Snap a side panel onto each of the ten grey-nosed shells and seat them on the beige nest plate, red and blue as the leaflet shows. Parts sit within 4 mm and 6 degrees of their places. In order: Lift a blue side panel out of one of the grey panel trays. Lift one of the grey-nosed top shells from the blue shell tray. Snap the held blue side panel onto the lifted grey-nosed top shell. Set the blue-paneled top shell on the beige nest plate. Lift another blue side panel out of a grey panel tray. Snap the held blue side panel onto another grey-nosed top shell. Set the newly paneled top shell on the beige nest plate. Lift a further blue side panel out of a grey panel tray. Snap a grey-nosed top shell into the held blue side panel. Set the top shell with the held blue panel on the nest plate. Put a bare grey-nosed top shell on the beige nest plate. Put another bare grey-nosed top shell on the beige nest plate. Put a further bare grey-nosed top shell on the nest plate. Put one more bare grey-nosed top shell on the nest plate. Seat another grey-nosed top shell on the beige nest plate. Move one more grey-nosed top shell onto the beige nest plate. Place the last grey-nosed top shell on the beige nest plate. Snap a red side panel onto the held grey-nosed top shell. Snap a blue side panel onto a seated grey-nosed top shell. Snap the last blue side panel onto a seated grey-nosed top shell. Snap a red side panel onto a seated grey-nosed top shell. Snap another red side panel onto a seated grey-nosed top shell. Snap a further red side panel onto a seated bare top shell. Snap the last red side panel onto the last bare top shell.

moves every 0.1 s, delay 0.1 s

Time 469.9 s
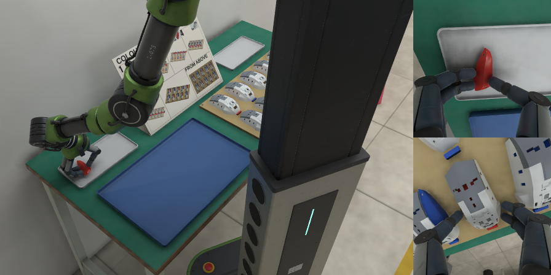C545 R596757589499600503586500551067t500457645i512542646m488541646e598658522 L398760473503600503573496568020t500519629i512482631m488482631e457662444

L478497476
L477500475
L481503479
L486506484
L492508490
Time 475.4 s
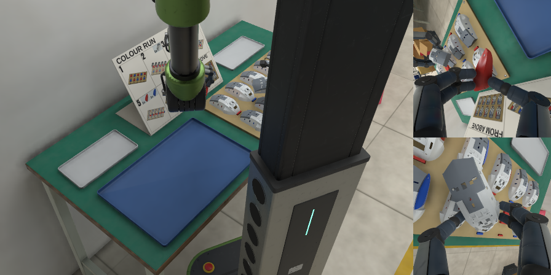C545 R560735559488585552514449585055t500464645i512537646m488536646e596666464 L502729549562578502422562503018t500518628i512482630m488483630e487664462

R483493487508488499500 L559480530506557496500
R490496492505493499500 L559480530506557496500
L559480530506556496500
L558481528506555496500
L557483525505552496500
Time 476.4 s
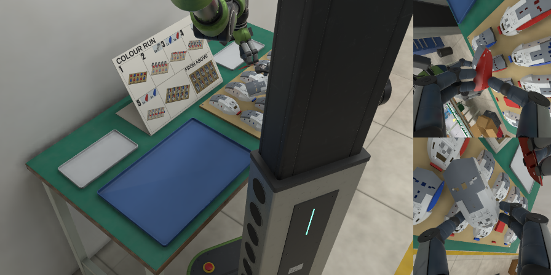C545 R555734556484581557504443582055t500464645i512537646m488536646e599665460 L541722564531577444486562577018t500518628i512482630m488483630e506639502

L508513489
hold
L501504495
hold
Rt500516497i500485497m500486497
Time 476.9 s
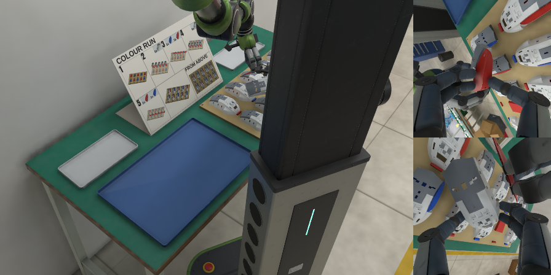C545 R555734556484581556504443582055t500464645i512537646m488536646e599665460 L543725562530577444488561578018t500518628i512482630m488483630e507640501

hold
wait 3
R498499499 L498499498
hold
hold
hold
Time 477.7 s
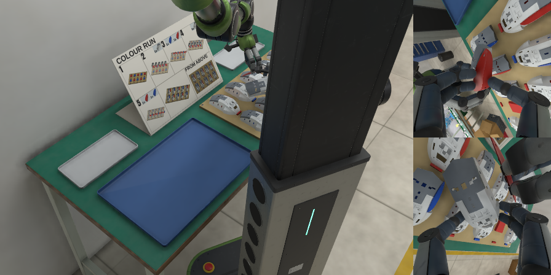C545 R555734556484581556504443582055t500464645i512537646m488536646e599665461 L542725562530577444488561578018t500518628i512482630m488483630e507640501

hold
Rt500525493i500479495m500479495 L500502497
Rt500530491i500475494m500475494 L502505494500499500500
Rt500531491i500474494 L504510491
Rt500530491 L505512489t500500501i500502499
R500499498i500475494 L505512489500499500500
L505511489
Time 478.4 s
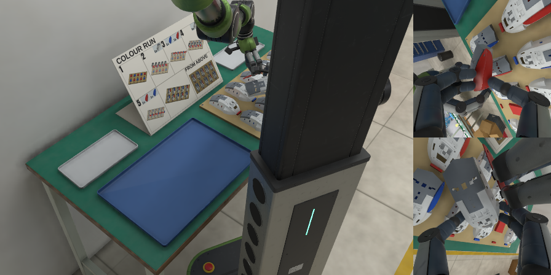C545 R555734556484581556504443582054t500465645i512536646m488535646e599665461 L544728560531577444487561578018t500518629i512483630m488483630e507641500

Rt500528492m500476494 L504509490501499499500
L503507491501499499500
L502506492t500498499m500501500
Ri500477495m500477494
L500502496
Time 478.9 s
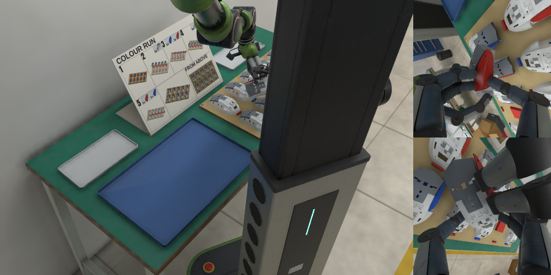C545 R555734555484581556504444583054t500464645i512535646m488534646e599665460 L545731557532578446486561578018t500518629i512483630m488483630e507643497

L499499498499500501500
L499497500499501502500
L498496501
L498497501
hold
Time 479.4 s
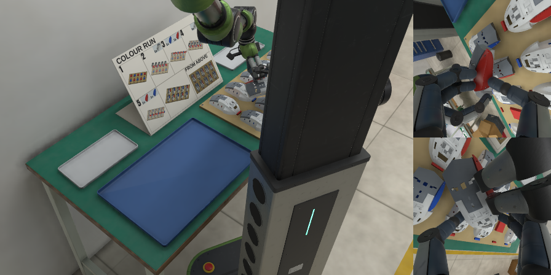C545 R555734556484581556504443582054t500464645i512535646m488534646e599665461 L545731558530578445486561578017t500518629i512483630m488483630e508642499

hold
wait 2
Rt500524494i500481496m500481496 Lt500499500i500501500m500501500
Rt500522496i500483497m500483497 Lt500500499i500500499m500501500
Rt500520496i500484497m500485497 Lt500502500i500498500m500498500
Rt500518496i500485497m500486497 Lt500503500i500497500m500497500
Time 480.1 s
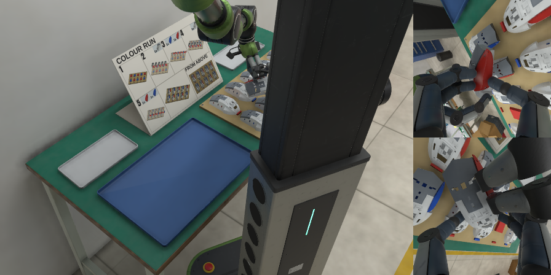C545 R555734556484581556504443582054t500464645i512536646m488535646e599665461 L545731558530578445486561578018t500518629i512483630m488483630e508641499

Rt500518497i500486498 Lt500504500i500495500m500495500
Rt500517497m500487498 Lt500505500i500495500m500495500
Ri500487498
Lt500503501
Rt500516497 L499497500
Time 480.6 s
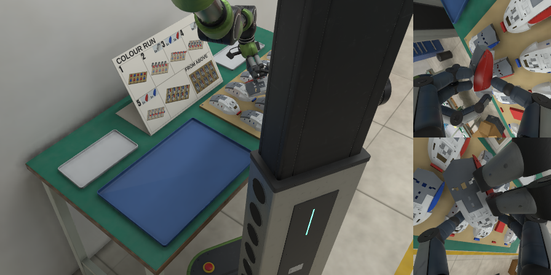C545 R555734556484581557504443582055t500464645i512536647m488535646e599665461 L545731558530578445486561578030t500524629i512477630m488477630e508641499

L498493503
R500499499 L495487508
R502499500499501501500 L493481512
R508500502497504503500 L492479514500501500500
R515500504495508505500 L493480513
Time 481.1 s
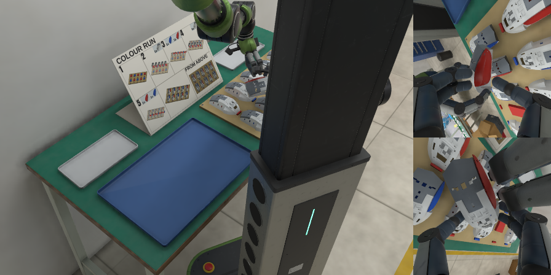C545 R556734556483581556506444583055t500464645i512536647m488535646e599665461 L543726561530578445486561578031t500525630i512477630m488477631e507640501

R524501507492513508500 L494485509
R532501510490517510500 L496491505
R538501511487520511500
R541502512486522512500
R543502513486523513500
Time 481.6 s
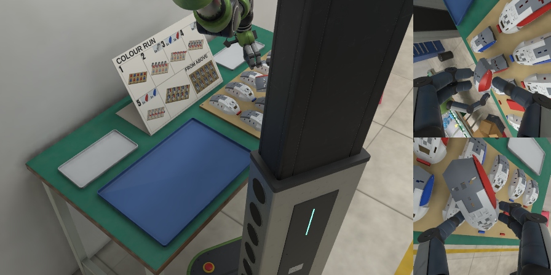C545 R568735560484587547530459586055t500464645i512536647m488535646e593666464 L542723564529578444486561578031t500525630i512477630m488477631e507638503

R543502514486523512500
R541503517485523511500
R538505521485523508500
R534508527484522504500
R530511532483522500500
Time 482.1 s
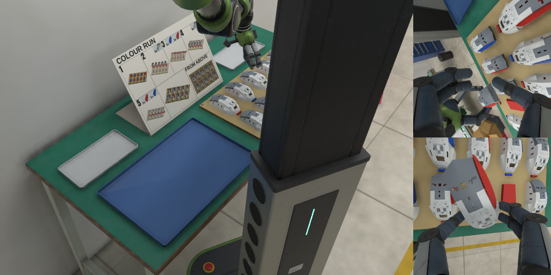C545 R583737568485593534560482578055t500464645i512536647m488535646e590668478 L542723564529578444486561578031t500525630i512477630m488477631e507638503

R526512537482521497500
R524514540481521496500
R522513540481519495500
R520513537483518495500
R517510530486515496500
